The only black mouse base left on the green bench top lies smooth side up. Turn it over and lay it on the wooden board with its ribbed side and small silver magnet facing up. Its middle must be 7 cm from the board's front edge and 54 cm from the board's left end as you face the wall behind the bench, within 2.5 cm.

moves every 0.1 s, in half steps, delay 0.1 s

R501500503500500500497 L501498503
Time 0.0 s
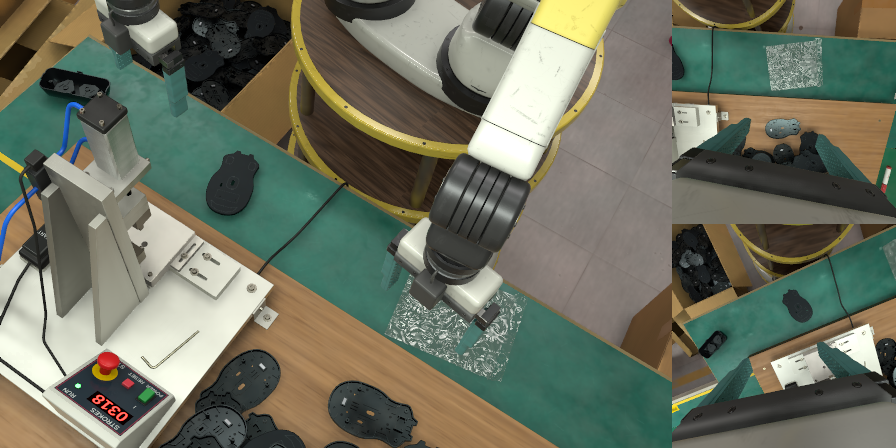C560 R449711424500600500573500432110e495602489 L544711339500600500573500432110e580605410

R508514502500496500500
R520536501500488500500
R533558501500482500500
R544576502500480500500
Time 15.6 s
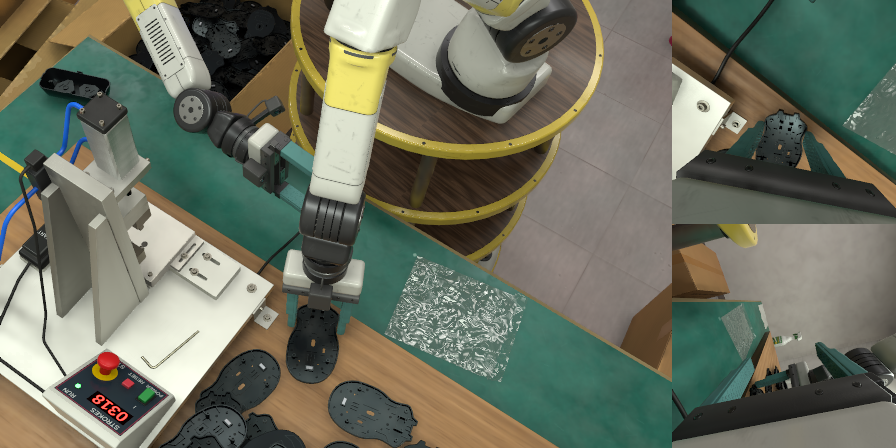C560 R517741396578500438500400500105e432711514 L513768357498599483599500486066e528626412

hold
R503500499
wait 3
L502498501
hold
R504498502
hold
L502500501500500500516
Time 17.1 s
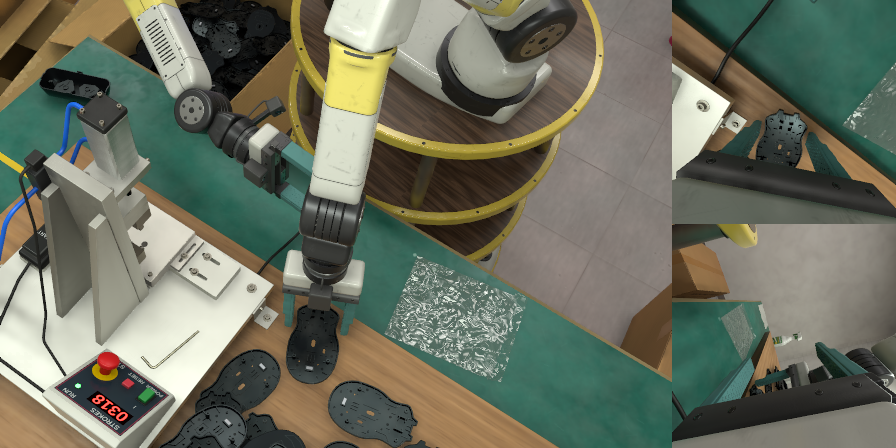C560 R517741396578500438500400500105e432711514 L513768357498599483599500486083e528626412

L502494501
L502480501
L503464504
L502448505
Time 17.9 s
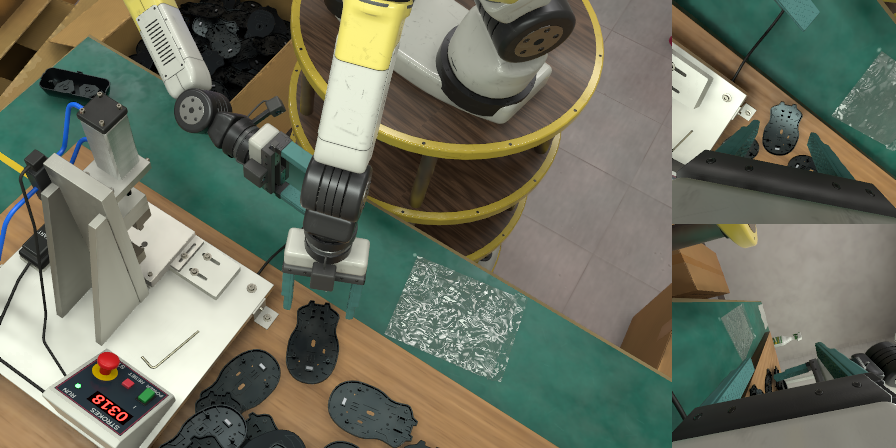C560 R517741396578500438500400500105e432711514 L513753358498599483599500486082e533617421

L502464505
hold
L503496499
hold
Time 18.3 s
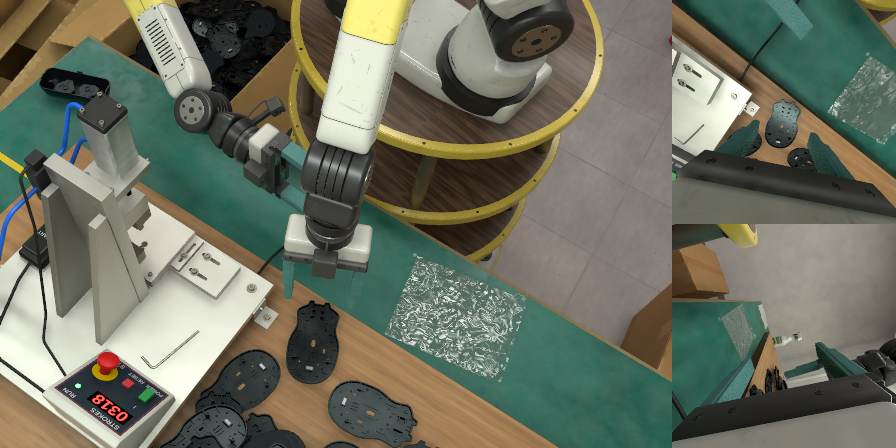C560 R517741396578500438500400500105e432711514 L513746359498599483599500486082e535614426

hold
hold
L502498501
L503498499
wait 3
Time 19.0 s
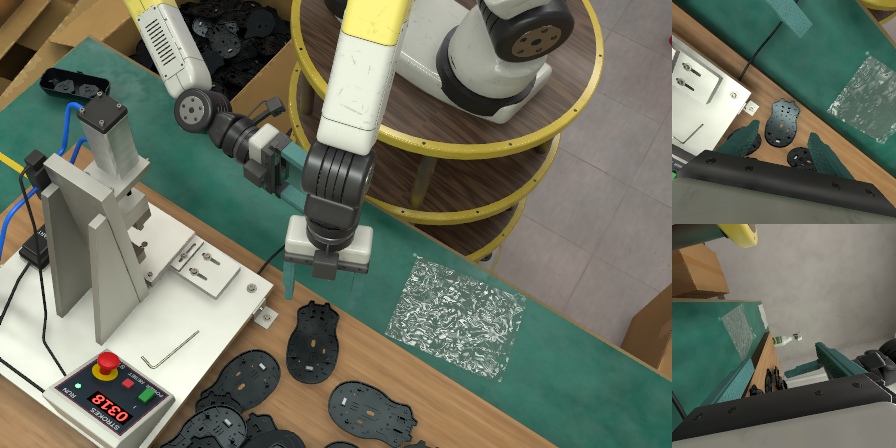C560 R517741396578500438500400500105e432711514 L513746359498599483599499486082e535614426

hold
hold
hold
hold
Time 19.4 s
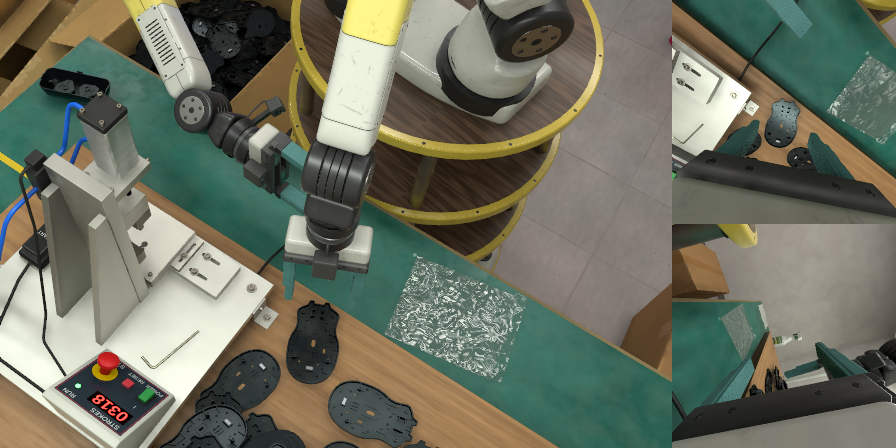C560 R517741396578500438500400500105e432711514 L513746359498599483599499486082e535614426

hold
hold
hold
hold
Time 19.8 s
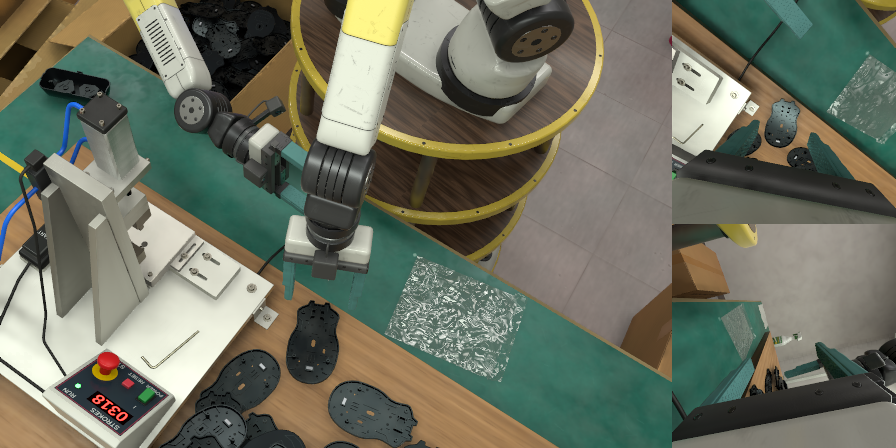C560 R517741396578500438500400500105e432711514 L513746359498599483599499486082e535614426

done
